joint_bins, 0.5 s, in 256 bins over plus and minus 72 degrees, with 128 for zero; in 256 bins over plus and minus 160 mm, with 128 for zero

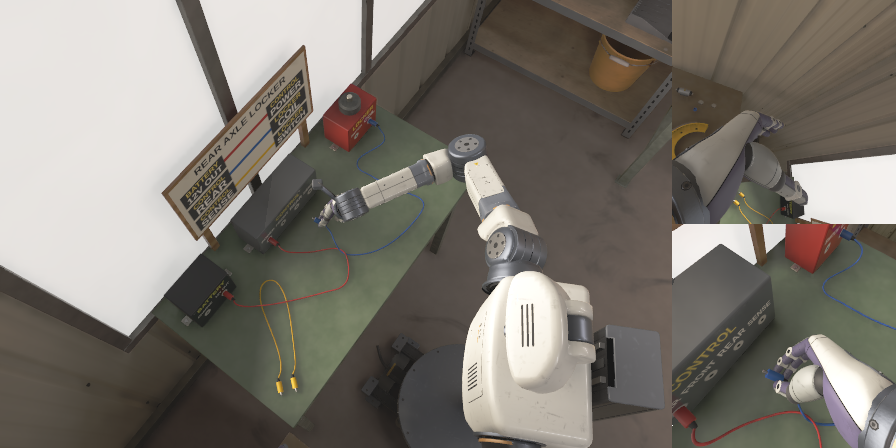R joints 28 63 -43 106 42 -79 149, 530 -398 806, 48 34 -81, -15 -87 -46, 7, tips 14 35 125, 25 58 126, 5 57 126, -10 43 56, -22 42 51. L joints 114 67 -55 124 76 -100 152, 472 279 1370, 79 -54 -29, -42 -82 39, 96, tips 15 12 123, 21 -106 124, 4 -106 125, -13 -107 122, -28 -104 102. Torso joints 678. Base. Camera 338 229 2265, 10 -39 -92, -99 -16 -4

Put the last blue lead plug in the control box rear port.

150 109 130 90 148 103 114 0 128 128 128 128 128 128 128 128 128 128 128 128 128 128 128 128 128 128 128 128 128 128 255 128 128 128 128 128 128 128 128 128 128 128 128 128 128 128 128 128 128 128
